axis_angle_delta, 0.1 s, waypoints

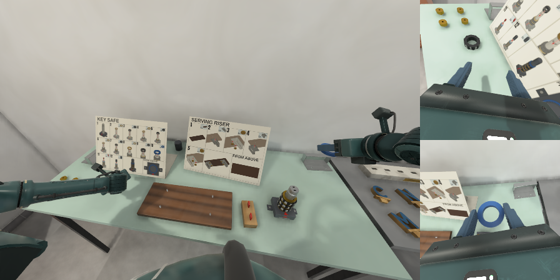R 534 -338 1098, 75 11 -65, 17 -99 3, 57. L 449 523 860, 41 68 -61, 85 -52 0, 78. Base. Camera 115 13 1404, 79 12 -60, 15 -99 0

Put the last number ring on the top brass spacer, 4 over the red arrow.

right position: 0.0 0.0 0.0; rotation: -0.27 -0.30 0.92 0.6; gripper: 4.7
left position: 0.3 7.8 -1.2; rotation: 0.03 0.02 1.00 11.4
base: 0.0 0.0 0.0
